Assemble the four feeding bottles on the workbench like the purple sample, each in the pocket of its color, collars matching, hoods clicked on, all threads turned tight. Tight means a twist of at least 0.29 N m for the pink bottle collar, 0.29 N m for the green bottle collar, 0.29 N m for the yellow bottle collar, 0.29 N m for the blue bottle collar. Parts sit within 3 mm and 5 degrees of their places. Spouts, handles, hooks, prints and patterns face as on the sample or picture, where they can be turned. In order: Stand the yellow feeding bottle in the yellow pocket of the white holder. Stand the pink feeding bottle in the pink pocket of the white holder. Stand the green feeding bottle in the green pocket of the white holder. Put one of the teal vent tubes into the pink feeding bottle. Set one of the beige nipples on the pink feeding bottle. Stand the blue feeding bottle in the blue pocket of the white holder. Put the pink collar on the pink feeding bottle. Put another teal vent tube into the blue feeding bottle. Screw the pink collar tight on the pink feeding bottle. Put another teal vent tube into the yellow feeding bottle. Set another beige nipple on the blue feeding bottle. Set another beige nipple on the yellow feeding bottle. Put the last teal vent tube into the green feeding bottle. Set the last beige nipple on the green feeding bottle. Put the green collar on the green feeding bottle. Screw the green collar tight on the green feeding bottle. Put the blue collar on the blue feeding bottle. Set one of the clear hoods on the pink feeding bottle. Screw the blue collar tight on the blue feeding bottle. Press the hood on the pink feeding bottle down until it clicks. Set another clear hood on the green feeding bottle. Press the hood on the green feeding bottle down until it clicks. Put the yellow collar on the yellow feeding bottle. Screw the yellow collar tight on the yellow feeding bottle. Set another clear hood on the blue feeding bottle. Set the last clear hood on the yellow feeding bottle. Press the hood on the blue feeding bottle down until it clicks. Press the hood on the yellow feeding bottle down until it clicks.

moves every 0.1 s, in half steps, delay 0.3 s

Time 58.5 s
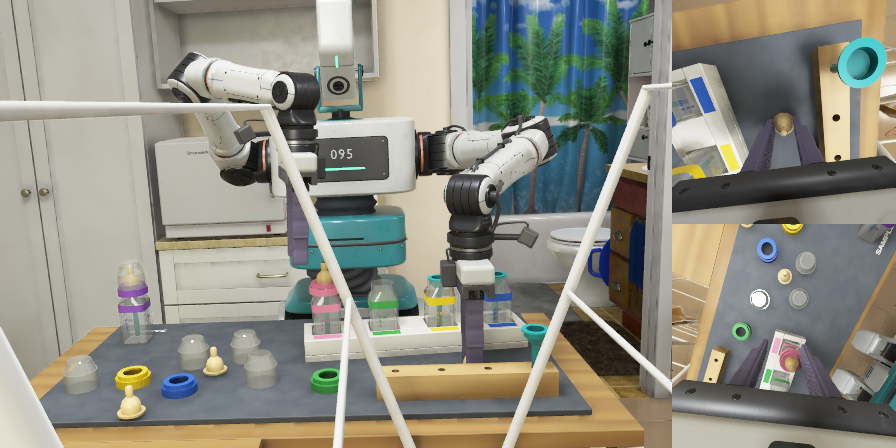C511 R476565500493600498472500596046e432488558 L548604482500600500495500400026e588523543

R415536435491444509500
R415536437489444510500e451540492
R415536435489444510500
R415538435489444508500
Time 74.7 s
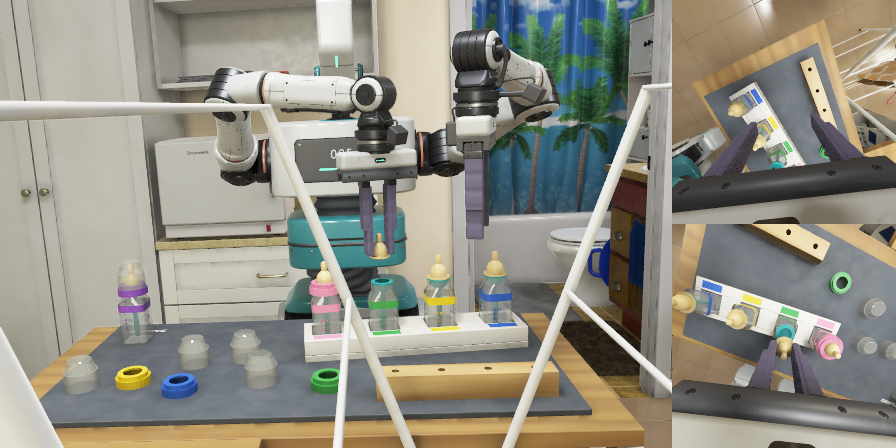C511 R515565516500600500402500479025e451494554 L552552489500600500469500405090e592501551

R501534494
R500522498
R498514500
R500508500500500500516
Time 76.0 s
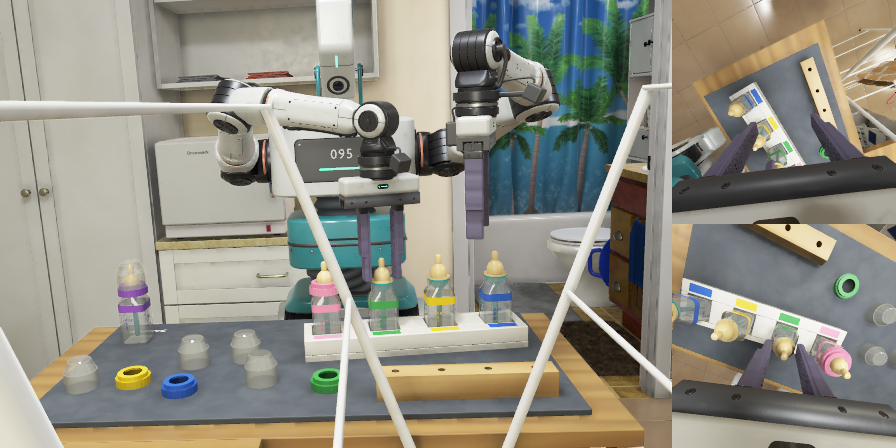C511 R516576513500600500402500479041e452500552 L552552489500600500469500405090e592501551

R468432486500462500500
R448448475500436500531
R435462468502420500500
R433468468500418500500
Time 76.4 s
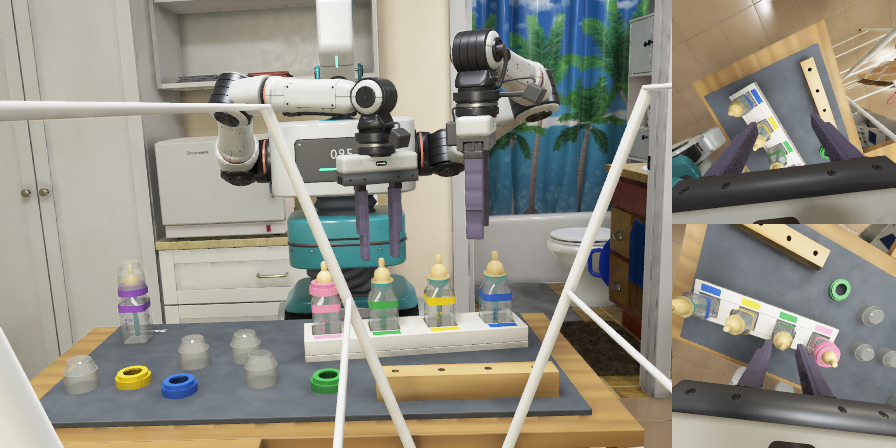C511 R515564512500600500403500474041e452496553 L552552489500600500469500405090e592501551

R448476477500436500500
R468486486500460502500
R487494492500482502500
R497498496500494500500 L500500500
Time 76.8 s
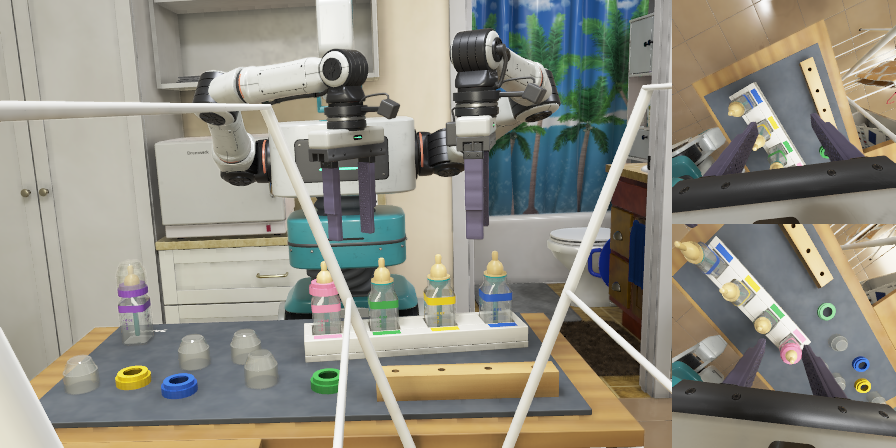C511 R500553505500600500435500424072e442496553 L552552489500600500469500405090e592501551

hold
hold
B500500501
B500500510
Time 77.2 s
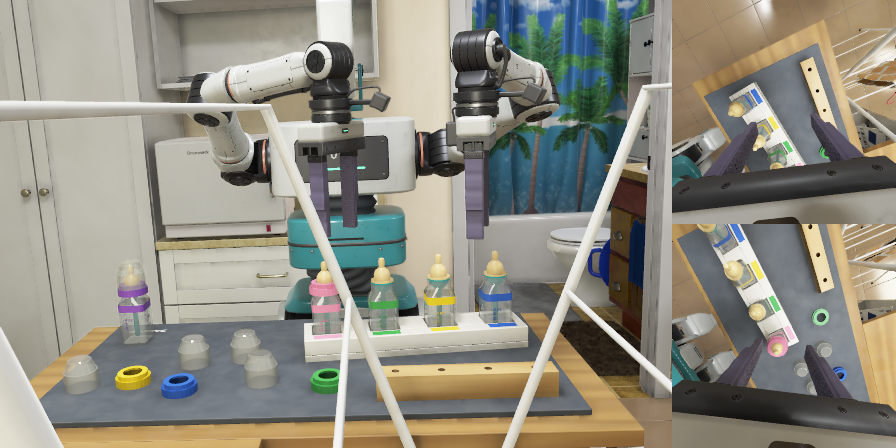C511 R498552504500600500446500416072e442496553 L552552489500600500469500405090e592501551

B500500527
L504500501 B500500544
R504500501 B500500555
B500500559
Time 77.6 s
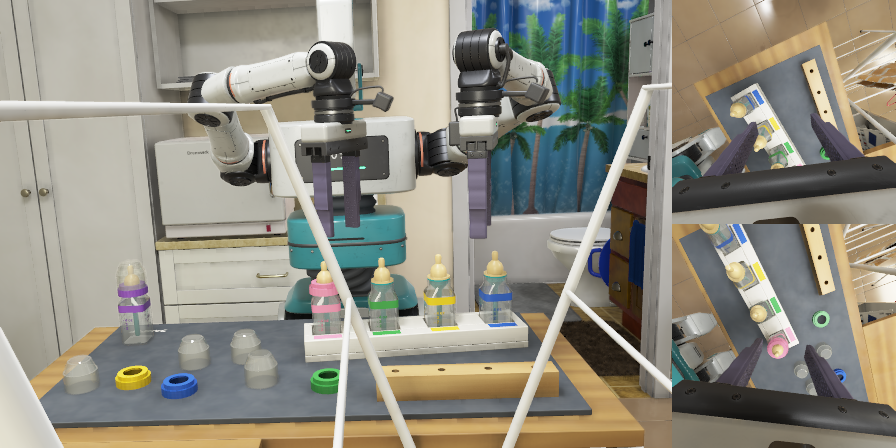C511 R502552504500600500449500414072e445496551 L557552491500600500473500404090e595501554

L500500500 B500500556
R500500500 L500500500 B500500547
B500500531
R498500498 L498500498 B500500513
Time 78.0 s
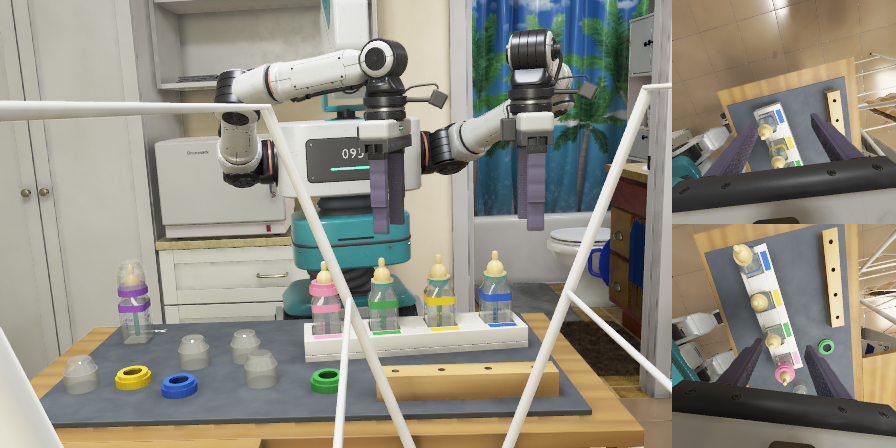C511 R522552505500600500463500407072e456496544 L578552501500600500488500401090e605501566

R494500499 L496500497
R496500499 L496500499
hold
hold
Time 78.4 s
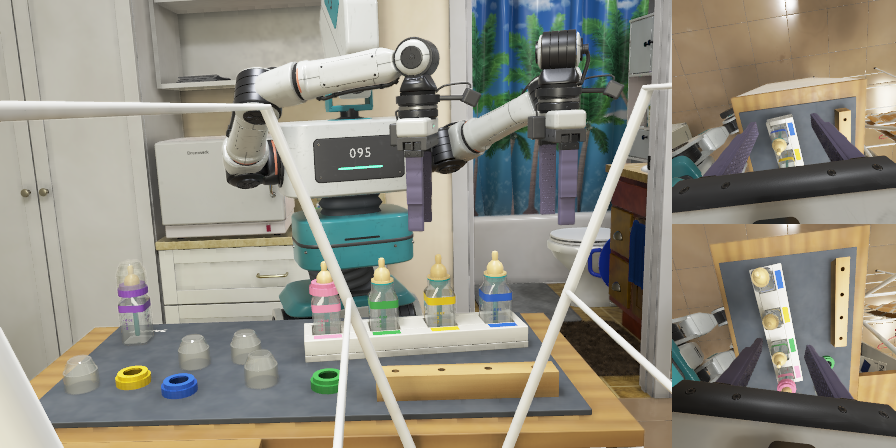C511 R532552507500600500470500405072e465496539 L588552507500600500495500400090e610501577

hold
hold
R491508493 L504512503
R480520485 L509528509
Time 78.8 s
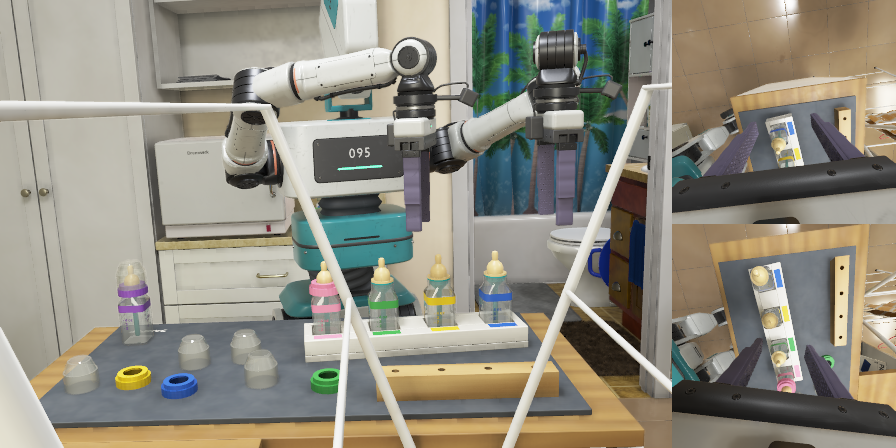C511 R531552507500600500470500405072e465496539 L588552507500600500495500400090e610501577

R464538470 L518550518
R450554456 L525570523
R439564448 L528580527
R432570446 L526576527e538528529
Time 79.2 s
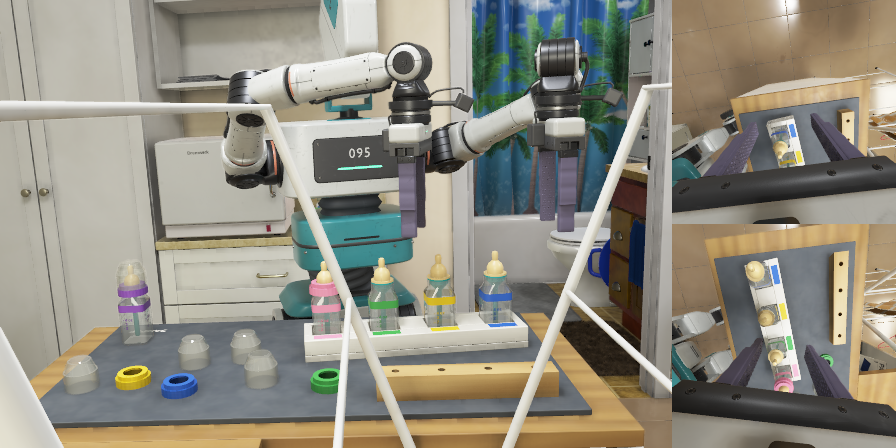C511 R527557503500600500470500405072e461498537 L590558509500600500495500400090e615504579

R430572445 L519556520
R430570445 L512534513
R432570442 L507516505
R432570444500502500500
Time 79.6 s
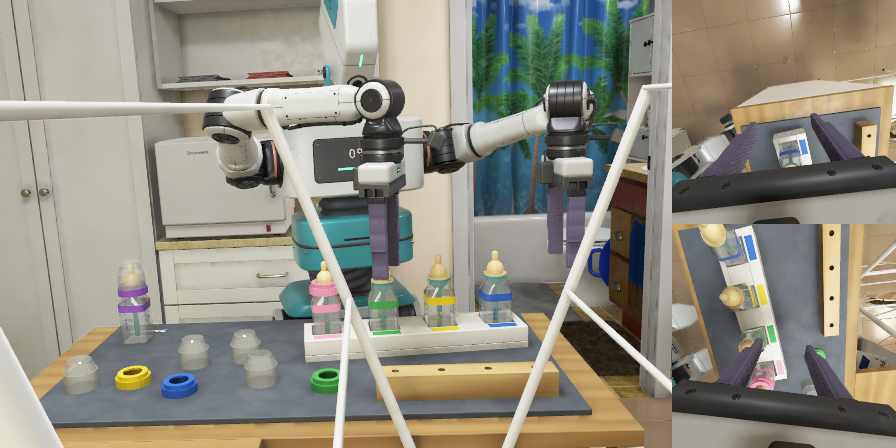C511 R515570493500600500470500405072e453504534 L595573514500600500495500400090e622510583

R435566448
R443558453
R459542467
R475526481498500500500
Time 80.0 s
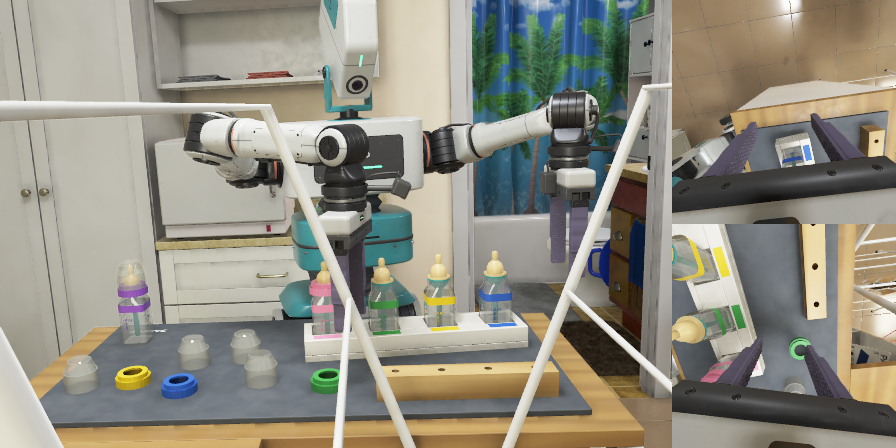C511 R499585481500600501469501405072e444513531 L596576515500600500495500400090e624512585

R489512489
hold
hold
hold
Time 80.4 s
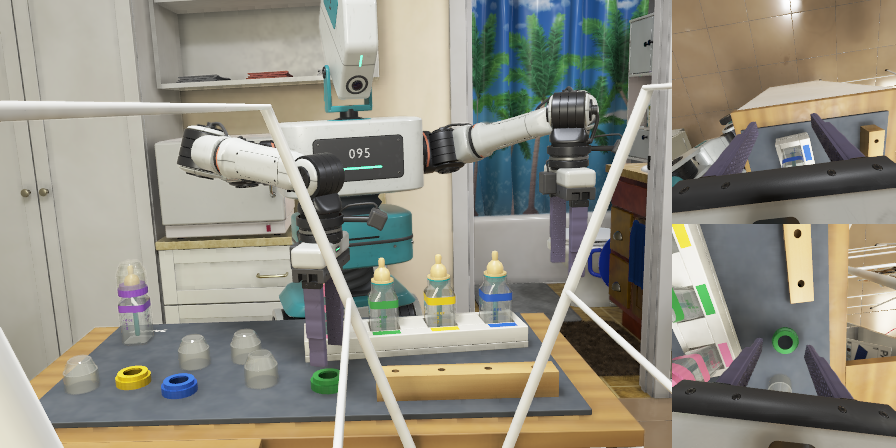C511 R491594475500600500469500405072e441519530 L596576515500600500495500400090e623512585

hold
R500510500
R500524500
R500540502
R500548502
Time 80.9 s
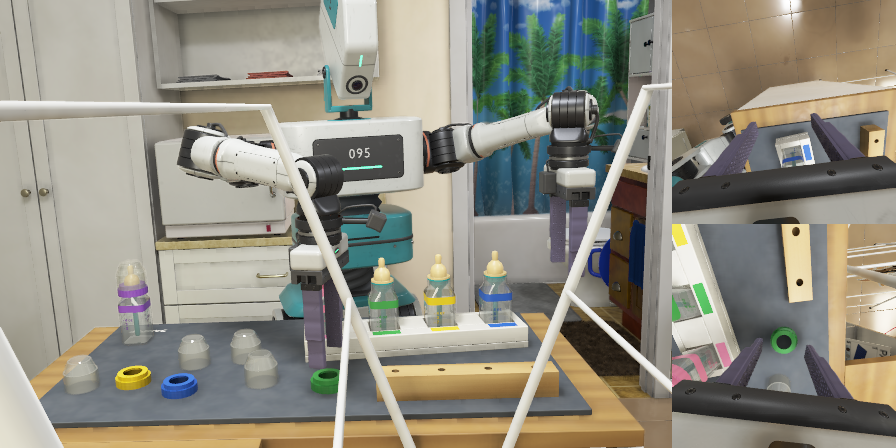C511 R491594474500600500469500405072e441519530 L596576515500600500495500400090e623512585

R500540500
R500524498500500500477
R502512500
R500506500
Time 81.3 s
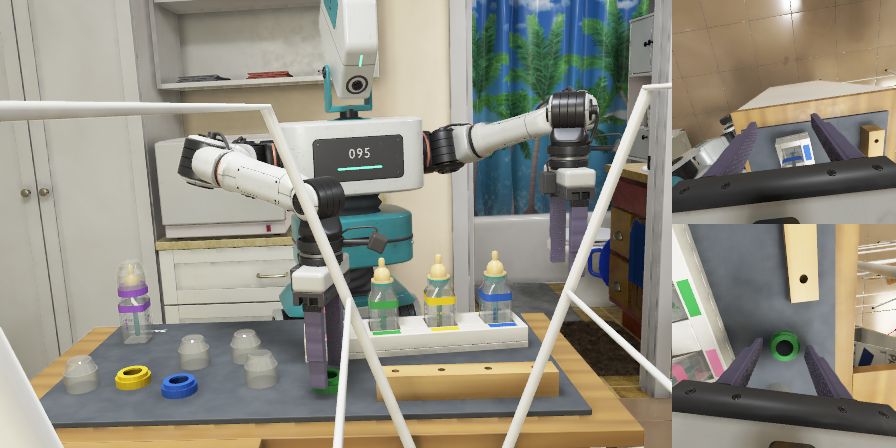C511 R491603475500600500469500405072e442524529 L596576515500600500495500400090e623512585

R500502500
hold
hold
hold
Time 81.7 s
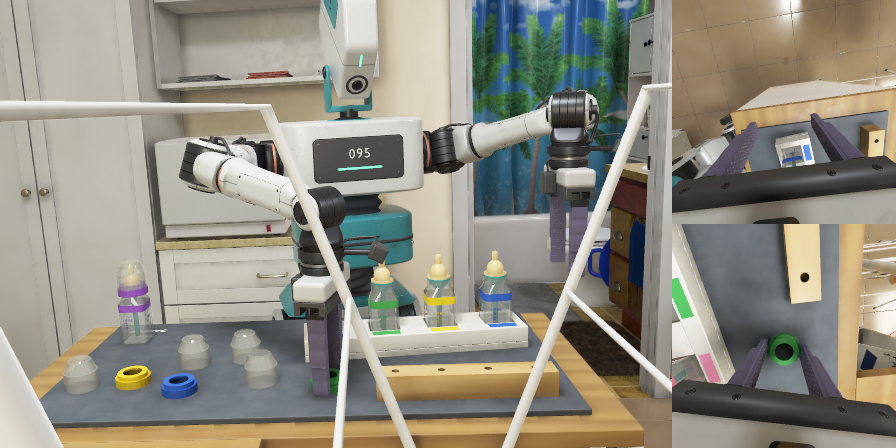C511 R492605474500600500469500405051e442525529 L596576515500600500495500400090e623512585

hold
R503488504500498500500e498486502
R505472509500492500500
R513450524500480500500
R524432541500466500500
R531420552500456500500
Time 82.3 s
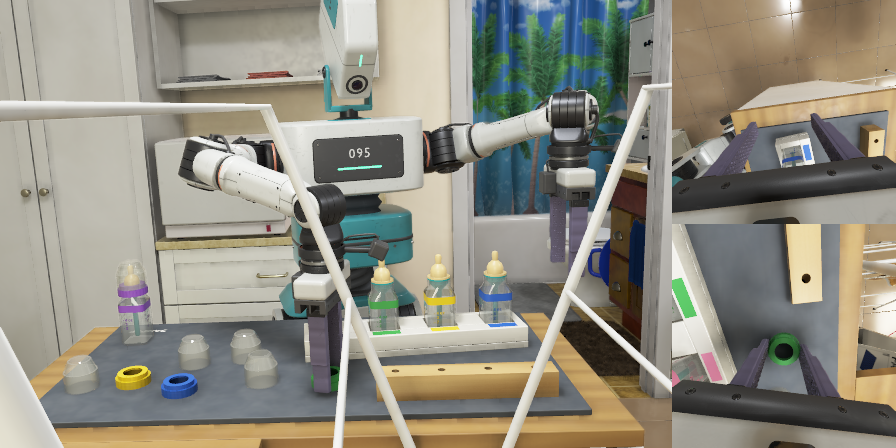C511 R492602475500600500472500404051e441522529 L596576515500600500495500400090e623511585

R536418560502450500500
R538416562502448500500
R536416562500448500500
R537416564500448500500
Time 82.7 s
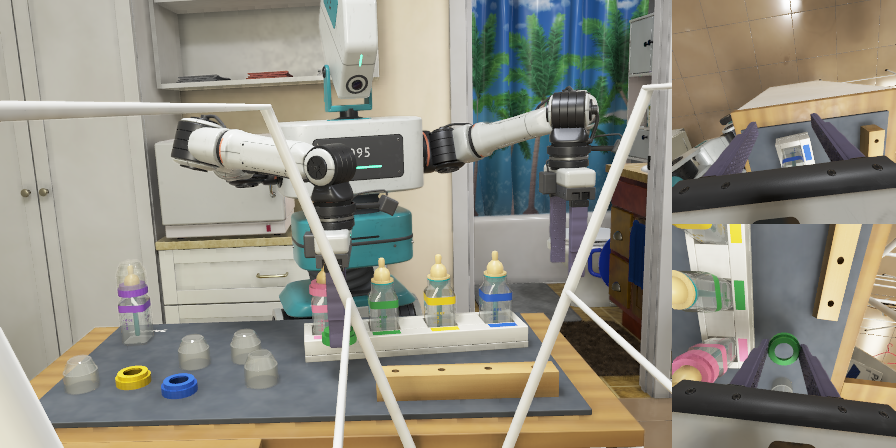C511 R497588485500600500498500400051e439515531 L596576515500600500495500400090e623511585

R537420564502448502500e516456514
R536436560502450502500
R534456556502454500500
R526480543502464500500
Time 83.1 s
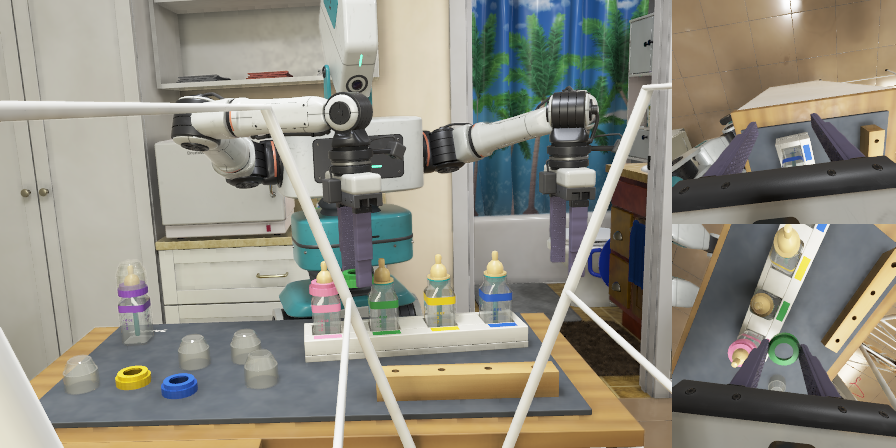C511 R506570498500600499538499407051e439506533 L596576515500600500495500400090e623511585

R518498530502476500500
R510504515502488500500
hold
R500500500
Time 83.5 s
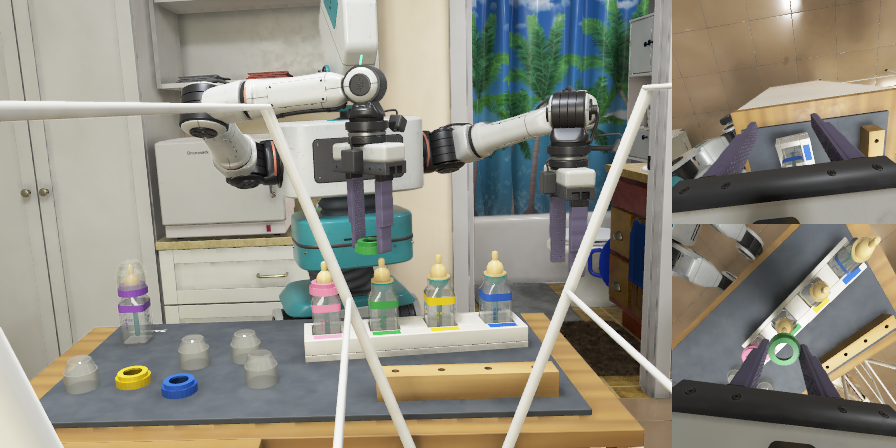C511 R512561509500600500565500424051e442501535 L596576515500600500495500400090e623511585

hold
R500502502
R507512507
R513524510
R513538510
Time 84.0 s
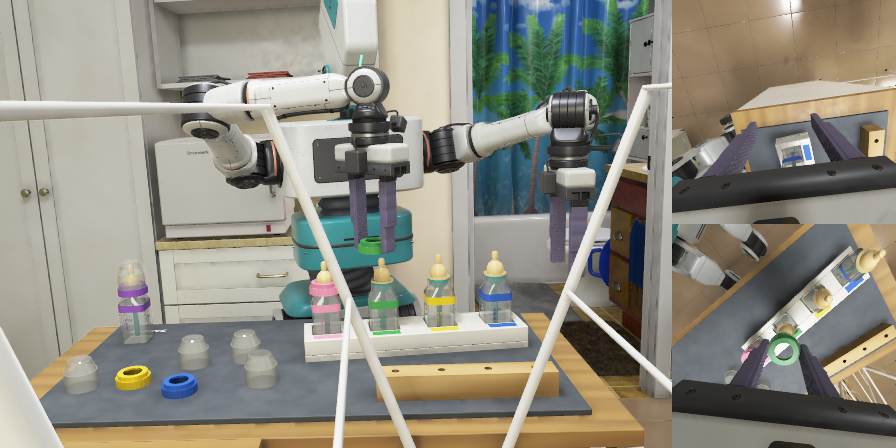C511 R513562511500600500567500426051e442501535 L596576515500600500495500400090e623511585

R511548509
R504542503
R502530500
R500518500
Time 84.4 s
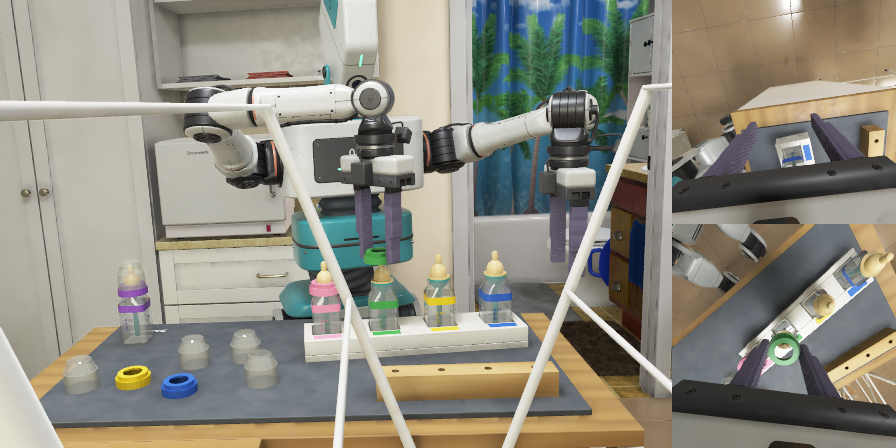C511 R515568513500600500567500426051e443503534 L596576515500600500495500400090e623511585

R500512500500494500500
R500508500500460500500
R500508500500424500500
R500508500500402498500e497512496
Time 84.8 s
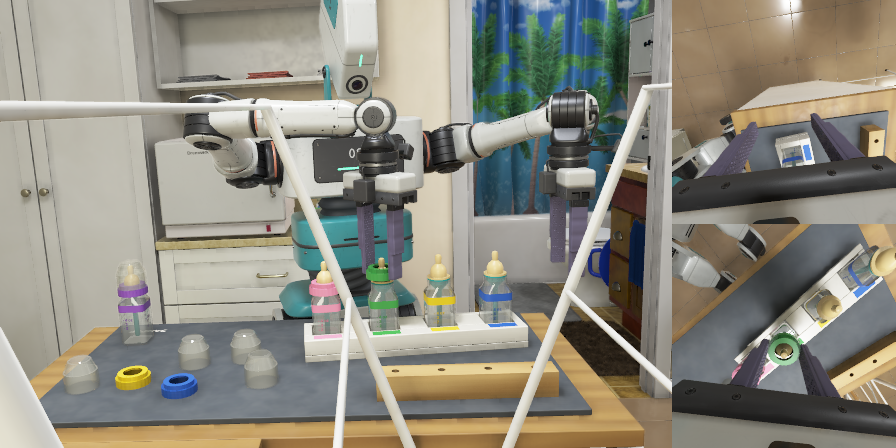C511 R516575513500600500568500427051e444506533 L596576515500600500495500400090e623511585

R502508500500390498500e497512496
R500508500500386500500e497514496
R500506500500384500500
R502508500500384500500 L500502500
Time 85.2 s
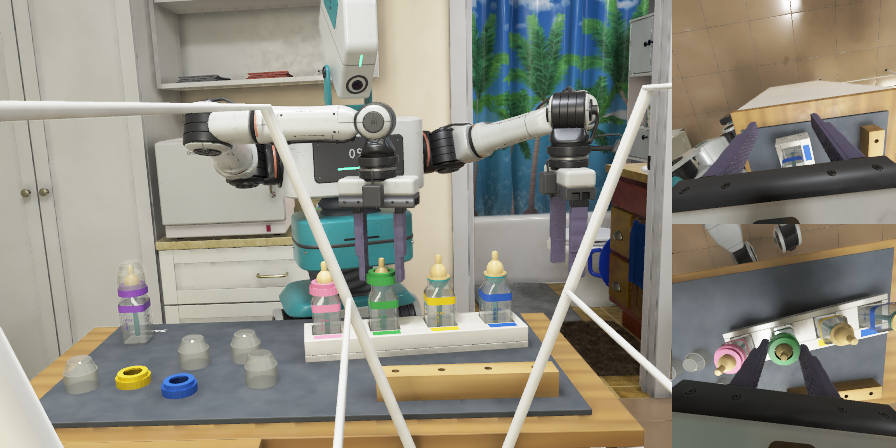C511 R516576513500600500597500477051e443509532 L596576515500600500495500400090e623512585

R502508500500386500500
R500508502500394500500
R500508500502410500500
R500512500502446500500
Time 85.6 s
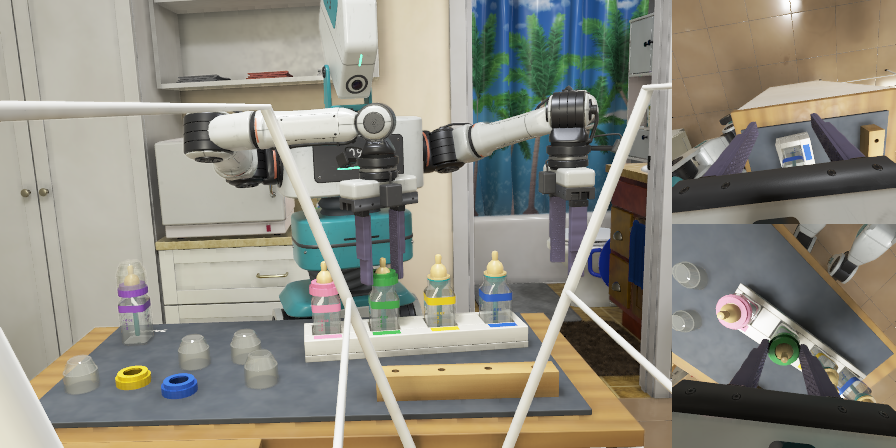C511 R516576513500600500573500568052e443513531 L596576515500600500495500400090e624511585

R500508500500482500500
R500504502
R500504500500500500500
R500504500
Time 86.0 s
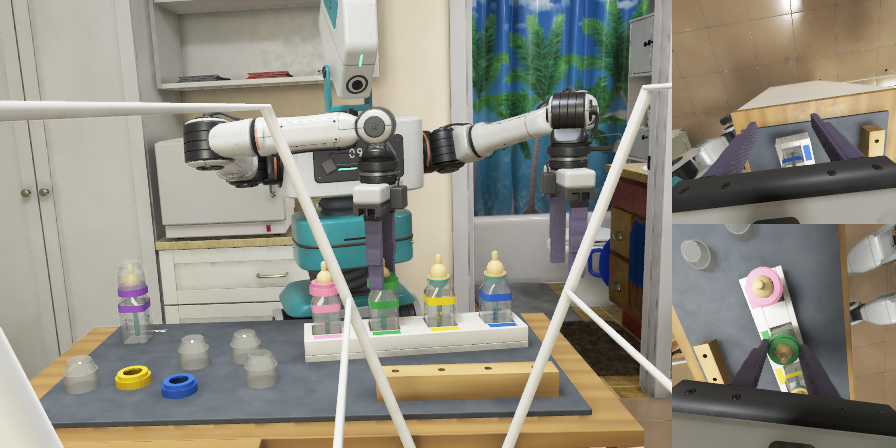C511 R516578513500600500538500592052e443515530 L596576515500600500495500400090e624512585

hold
R500504500500508500497
R500504500500540500497e500492502
R500504500500576500497
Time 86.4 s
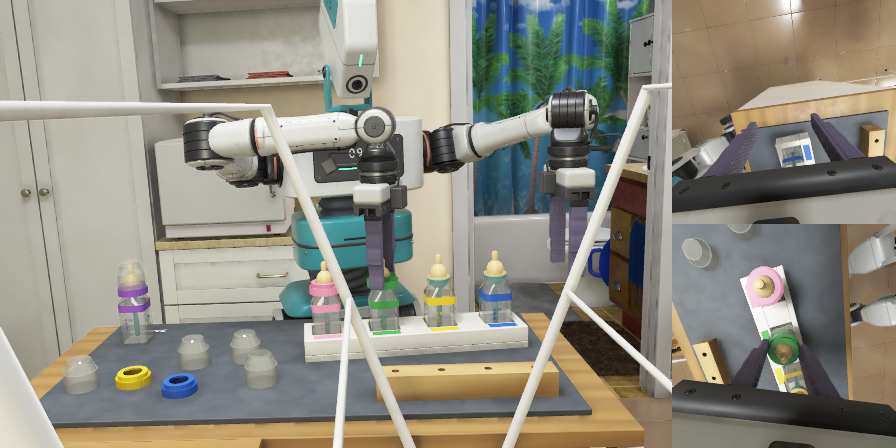C511 R516578513500600500538500593051e443515530 L596576515500600500495500400090e624511585

R500504500500600500497
R500504500500612500497
R500504500500616500497e499484504
R500504500500616500497
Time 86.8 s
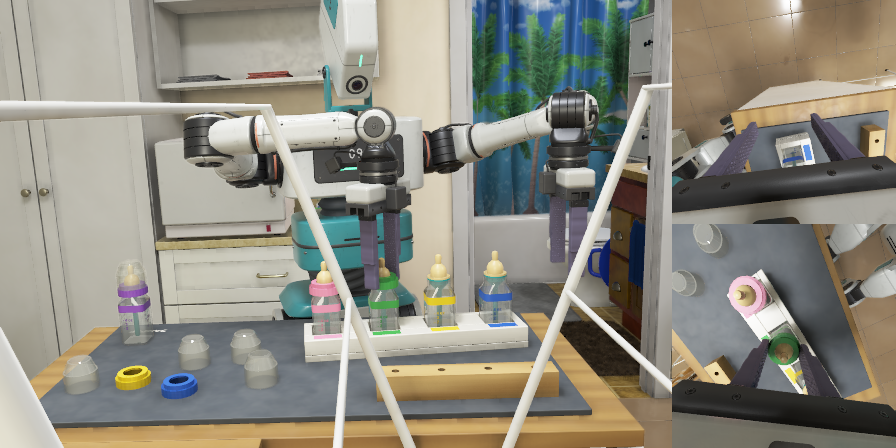C511 R516578513500600500570500572051e443514531 L596576515500600500495500400090e624512585

R500504500502616500497
R500504500502618500497
R498504500500618500500e503484504
R498504500500616500500
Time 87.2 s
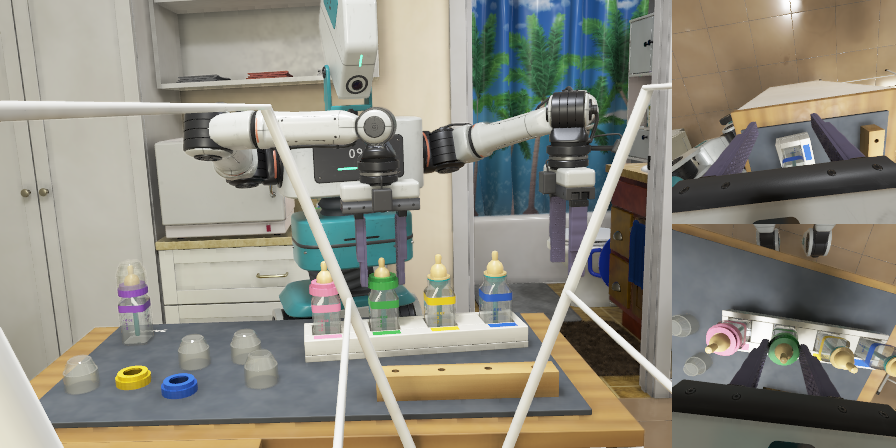C511 R516578513500600500600500495051e443511531 L596576515500600500495500400090e623512585

R498504500500616500500
R498504500500616500500e503482506
R500504500500616500500
R500504500502616500500
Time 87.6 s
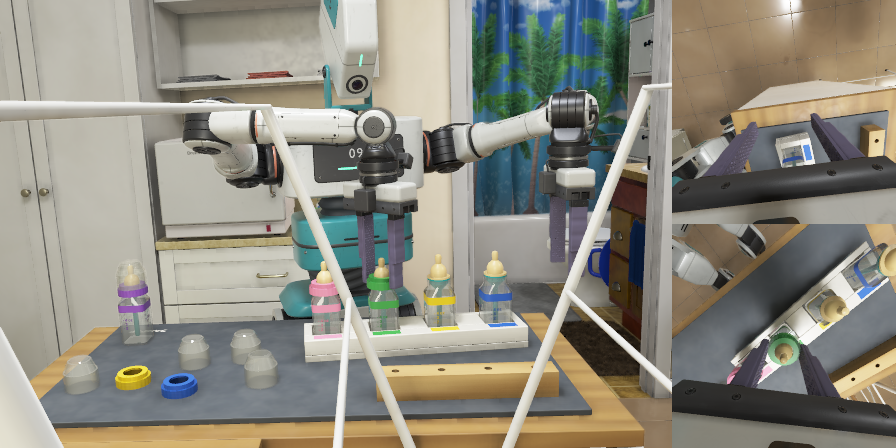C511 R516578513500600500560500420051e443508532 L596576515500600500495500400090e624511585

R500504502502616500500e505480507
R500504502500616500500
R500504502500616500500
R500504502500618500500
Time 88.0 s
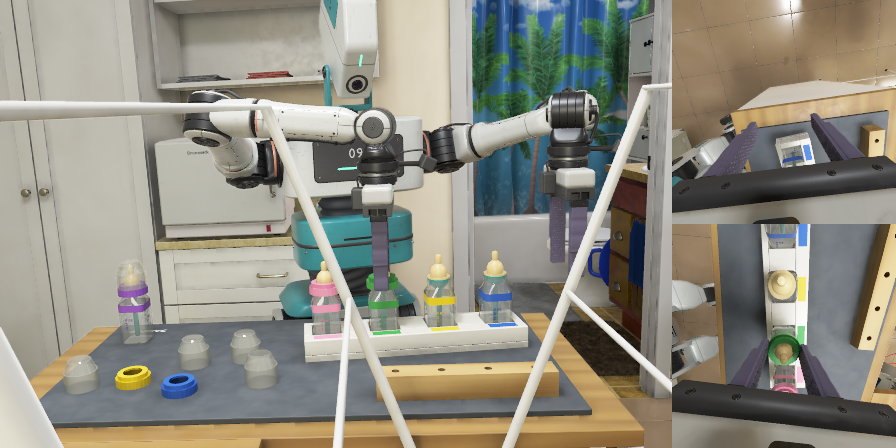C511 R516578513500600500478500403051e444505533 L596576515500600500495500400090e624512585

R500504502502616500500e510476511
R500504502502616500500
R500504502500616500500
R500504502500616500500
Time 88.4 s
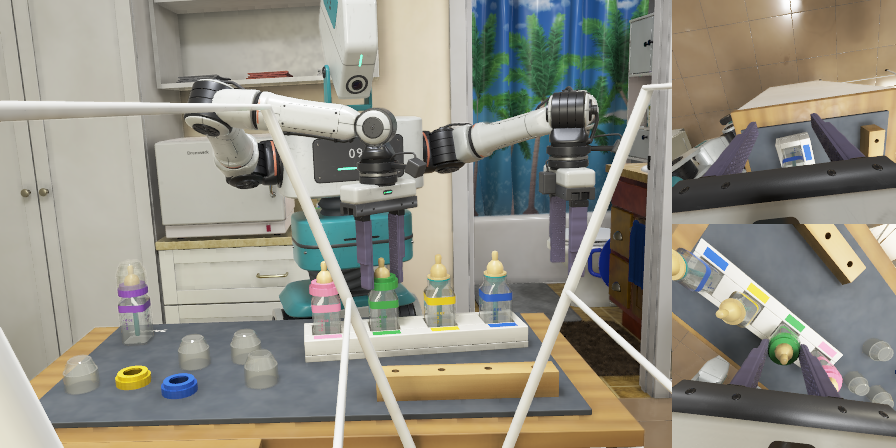C511 R516578513500600500411500455051e445500535 L596576515500600500495500400090e624512585

R500504502502616500500
R502504502502616500500
R502504502500616500500
R502504502500616500500e518470518
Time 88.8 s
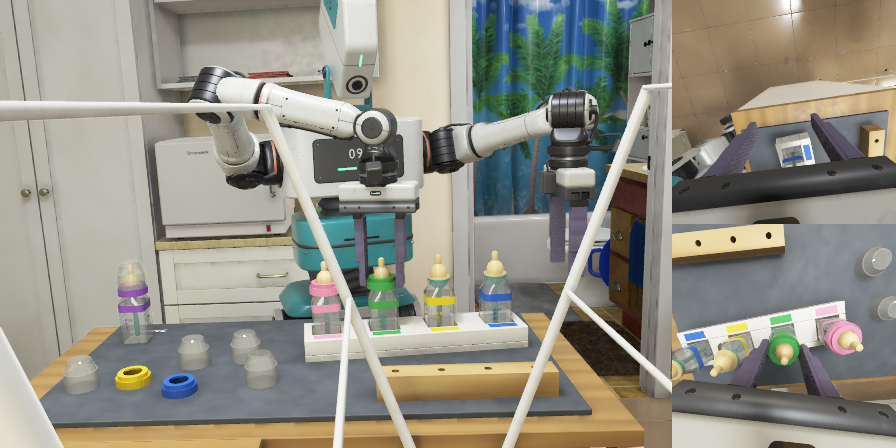C511 R516578513500600500413500549051e448493539 L596576515500600500495500400090e623512585

R500504500500608500500
R500504500500592500500
R500504500500554500500
R500504500500520500500
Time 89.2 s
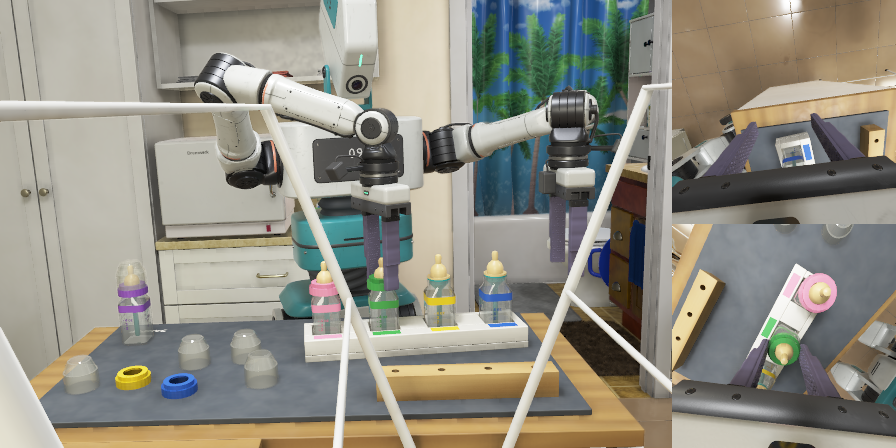C511 R516579513500600500478500598051e451488542 L596576515500600500495500400090e623511585

hold
hold
R500500500
hold
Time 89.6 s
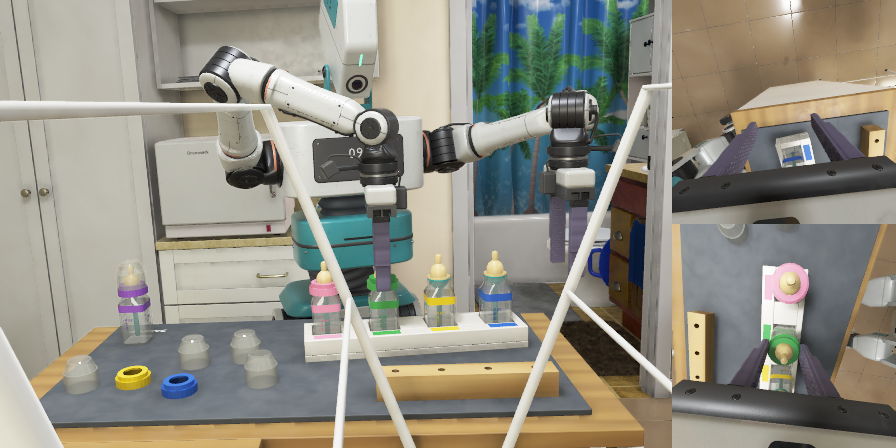C511 R516579513500600500502500600051e452486543 L596576515500600500495500400090e624511585

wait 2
R500502500500500500512
R500504500500492500500
R500504500500460500500
R500504502500424500500
R500502502500400500500
R500500500500388500500
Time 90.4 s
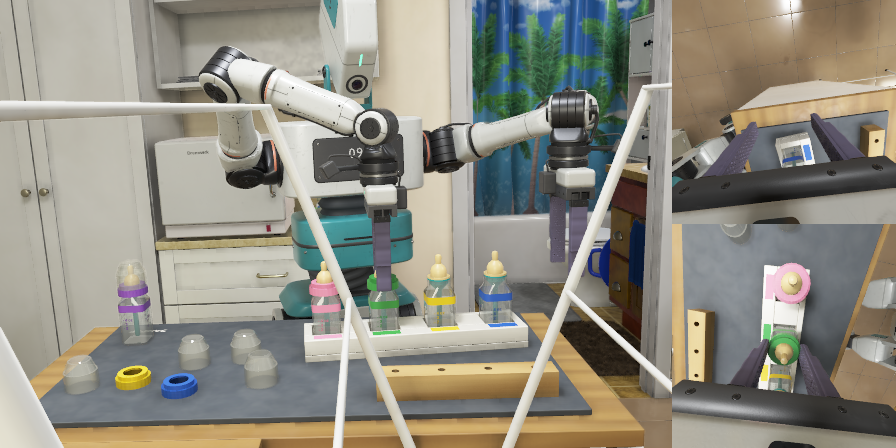C511 R516579513500600500490500599051e452487543 L596576515500600500495500400090e624511585

R500498500500386500500
R500498500500384500500
R498498498500384500500
R500500500500386500500e490520489
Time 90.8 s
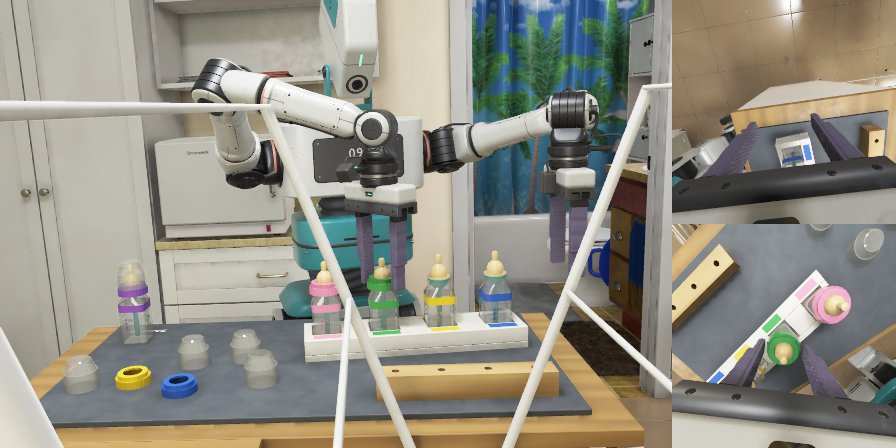C511 R516579513500600500428500569063e449491540 L596576515500600500495500400090e624511585

R500500500500386500500
R500500500500384500500
R500502500500384500500
R500500500500384500500
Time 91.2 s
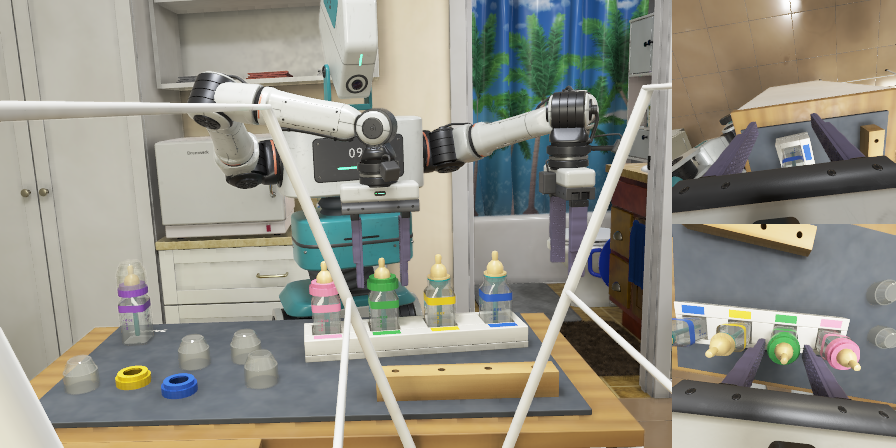C511 R516578513500600500401500489063e446497537 L596576515500600500495500400090e624511585

R500500500500384500500e495516495
R500500498500386500500
R500500500500386500500
R500500500502384500500
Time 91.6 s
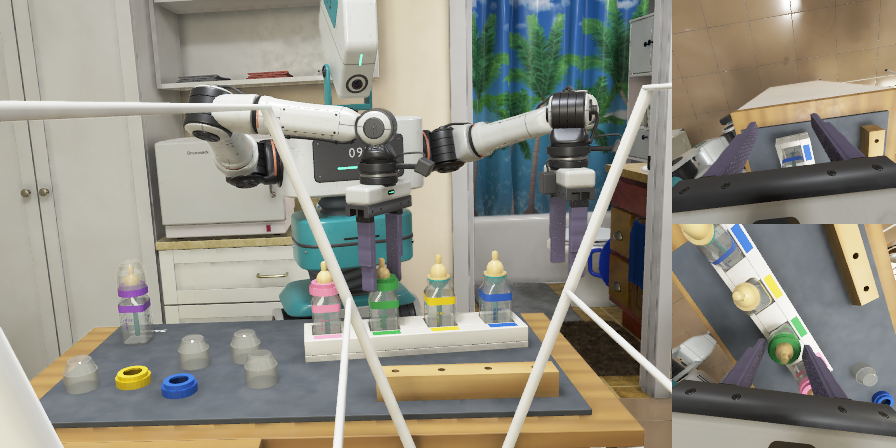C511 R516579513500600500455500411063e444503534 L596576515500600500495500400090e624511585

R500502500500384500500
R500502500500384500500e497512496
R500500500500384500500
R500500500500386500500
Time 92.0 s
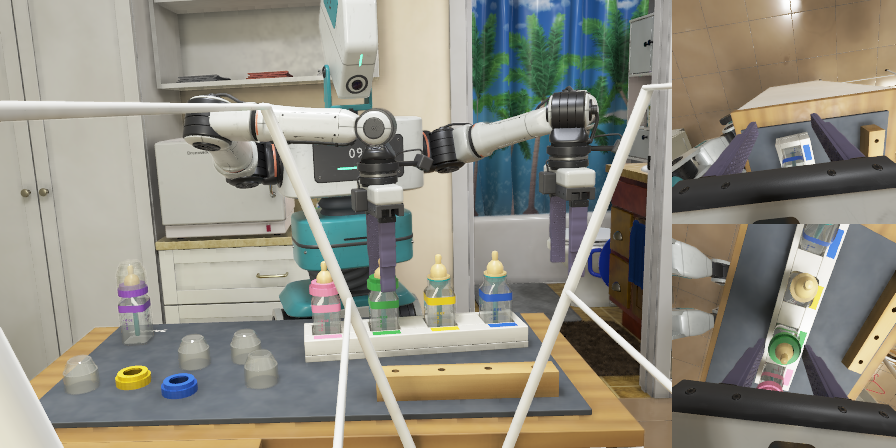C511 R516579513500600500540500408063e444508532 L596576515500600500495500400090e624511585

R500500500500386500500
R500500500500384500500
R500500500500384500500e500508498
R500500500500384500500
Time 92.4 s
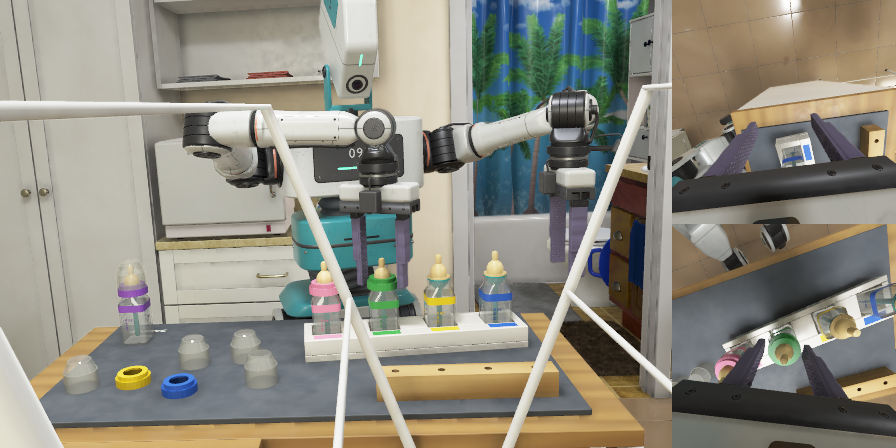C511 R516579513500600500592500462063e443510532 L596576515500600500495500400090e624511585

R500500500500384500500
R500500500500386500500
R502500500500396500500
R500500500500410500485
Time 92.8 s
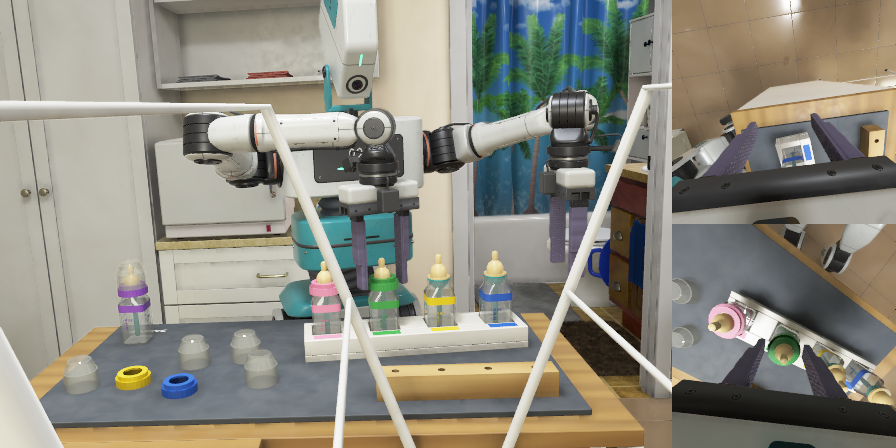C511 R516578513500600500588500547063e443513531 L596576515500600500495500400090e624511585

R500500500500446500500
R500500500498480500500
hold
R500500500500500500500
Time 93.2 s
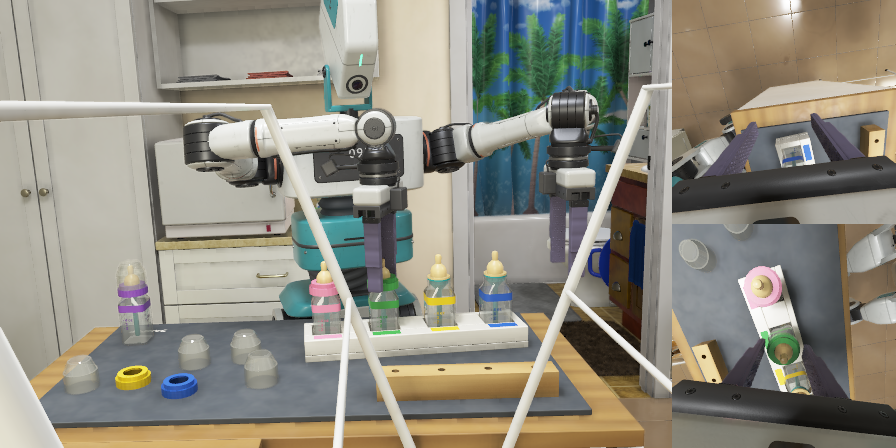C511 R516579513500600500535499594063e443516530 L596576515500600500495500400090e624511585

hold
R500500500500500500496
hold
hold
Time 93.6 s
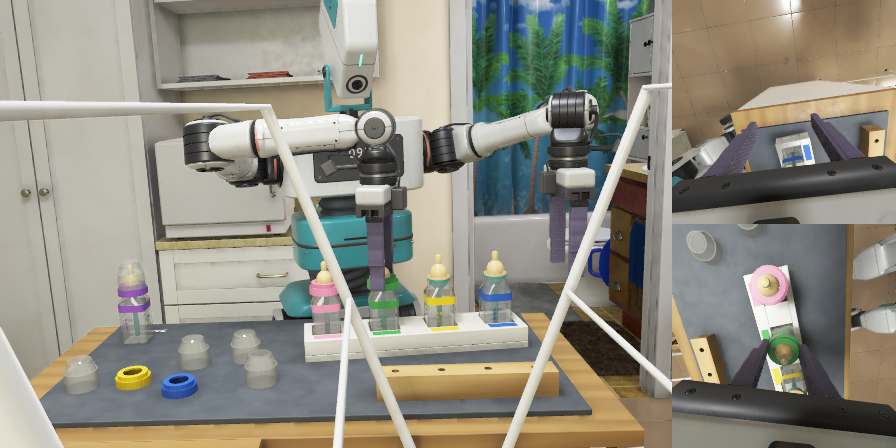C511 R516578513500600500531500595052e443516530 L596576515500600500495500400090e624511585

R500500500500540500500e500490502
R500502500500582500500
R502502500500602500500
R502502500500612500500
R500502500500616500500e499484504
R500502500500616500500
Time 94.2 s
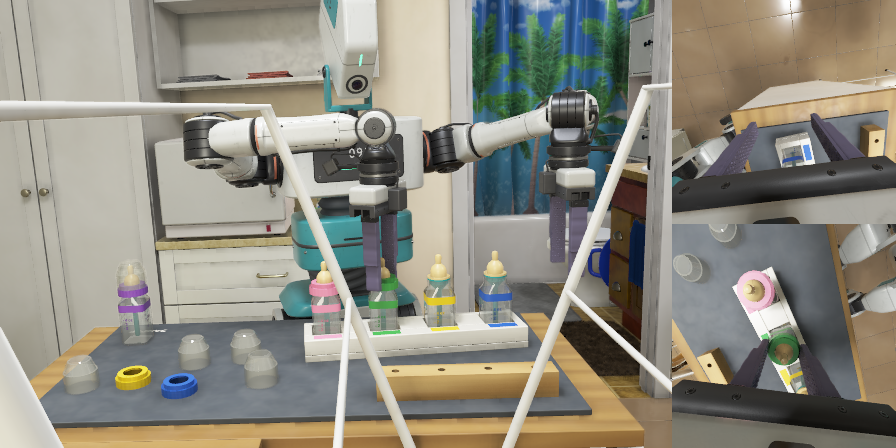C511 R516578513500600500558500581052e443514531 L596576515500600500495500400090e624511585

R500502500500616500500
R500502500500618500500
R500502500500618500500
R500502500500616500500e501480506
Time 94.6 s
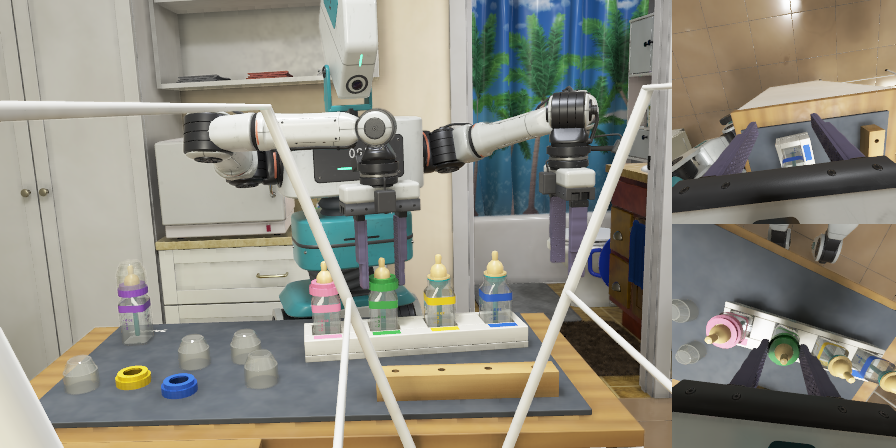C511 R516579513500600500600500498052e443511531 L596576515500600500495500400090e624512585

R498502500500616500500
R498502500500618500500
R498502500500618500500
R500502500502616500500
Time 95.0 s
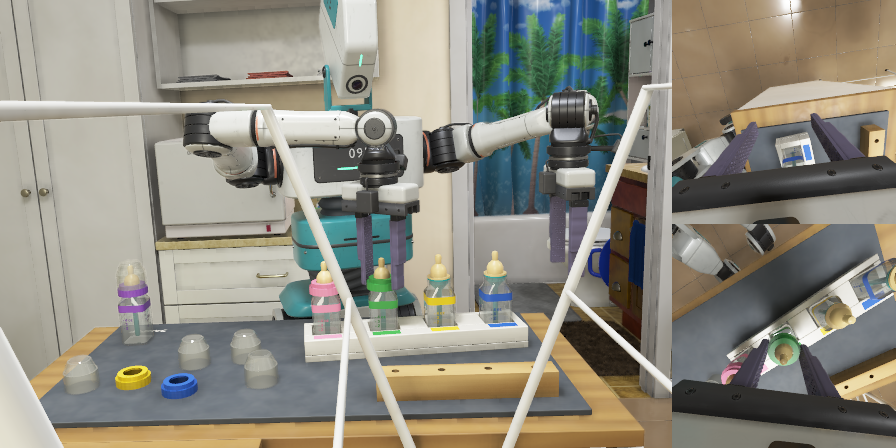C511 R516579513500600500561500421052e444507532 L596576515500600500495500400090e624511585

R500502502502616500500e507478507
R500502502500616500500
R500502502502616502500
R500502502502618500500
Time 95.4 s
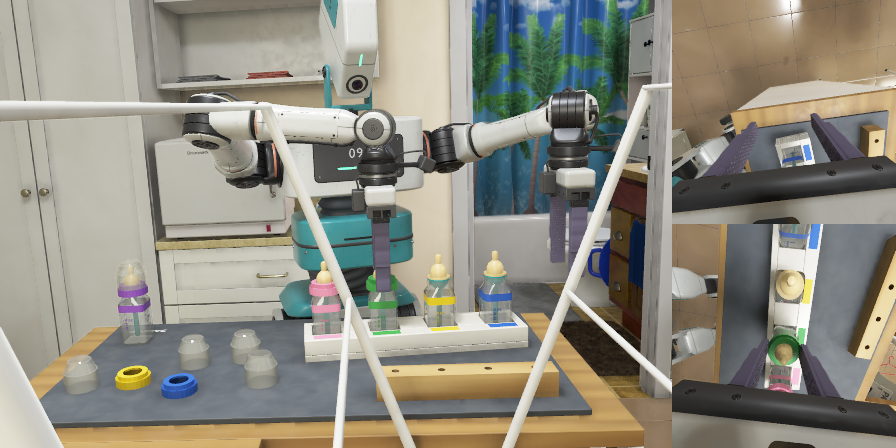C511 R516579513500600500488500401052e444505533 L596576515500600500495500400090e624511585

R500500502502618500500
R500500502502616500492e510476511
R502502502500616500500
R502502502500616500500
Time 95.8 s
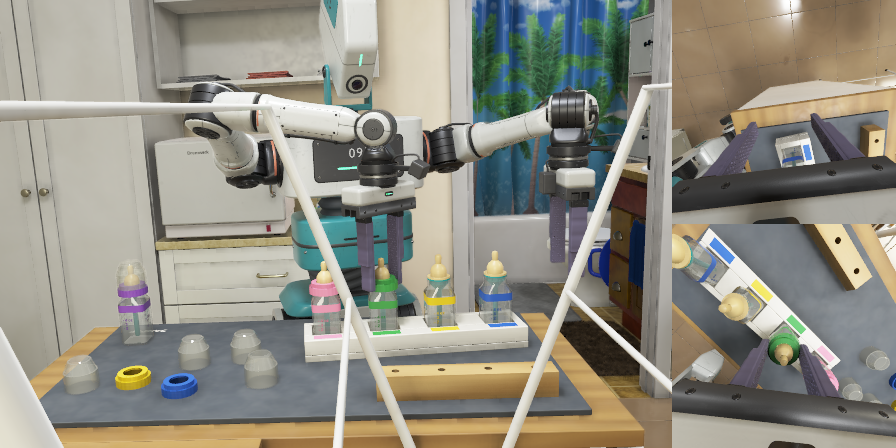C511 R516579513500600500415500447052e445500535 L596576515500600500495500400090e624511585

R502502502500608500500
R502502500500592500500
R502502500500562500500
R502502500500536500500
